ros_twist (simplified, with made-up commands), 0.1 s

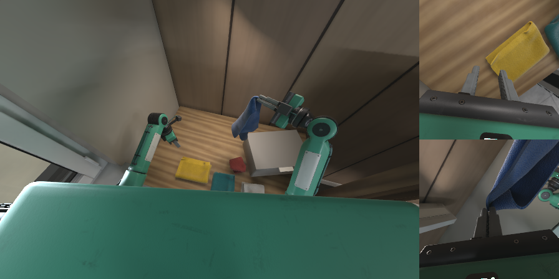R 532 -168 1342, 68 72 -12, -55 40 -73, 2. L 538 222 977, -3 -26 -97, -84 -51 16, 36. Base. Head 3 58. Camera 123 4 1702, 53 3 -85, 5 -100 0

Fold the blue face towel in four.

right_twist: {linear: {x: 0.061, y: 0.137, z: -0.041}, angular: {x: -0.13, y: 0.15, z: 0.01}}
right_gripper: {position: 0.000}
left_twist: {linear: {x: 0.000, y: 0.000, z: 0.000}, angular: {x: 0.00, y: 0.00, z: 0.00}}
left_gripper: {position: 0.036}
cmd_vel: {linear: {x: 0.000, y: 0.000}, angular: {z: 0.00}}
head: {pan: 0.00, tilt: 0.00}
